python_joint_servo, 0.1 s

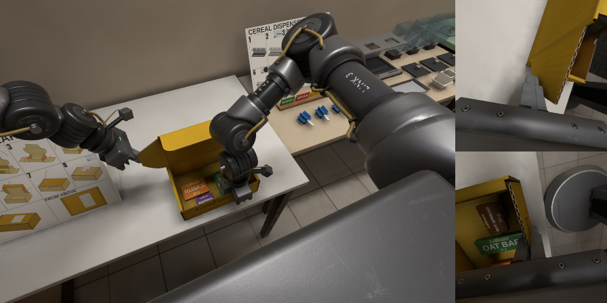R joints 87 18 -125 122 -60 -21 99, 367 -165 35, 0 -1 -100, -100 0 0, 3. L joints 100 20 -124 98 -31 12 -91, 527 53 150, -2 -47 -88, -99 -12 9, 0. Torso joints 770. Base. Camera 117 -28 675, 53 -23 -81, -40 -92 0
right.servo_j([1.517, 0.321, -2.184, 2.123, -1.045, -0.361, 1.724])
right.gripper.move(0.003)
left.servo_j([1.749, 0.348, -2.169, 1.715, -0.541, 0.212, -1.585])
left.gripper.move(0.000)
torso.move(0.770)
base.move(0.000, 0.000, 0.000)

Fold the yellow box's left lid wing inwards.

right.servo_j([1.516, 0.325, -2.184, 2.123, -1.042, -0.363, 1.727])
right.gripper.move(0.000)
left.servo_j([1.685, 0.437, -2.124, 1.973, -0.452, -0.197, -1.444])
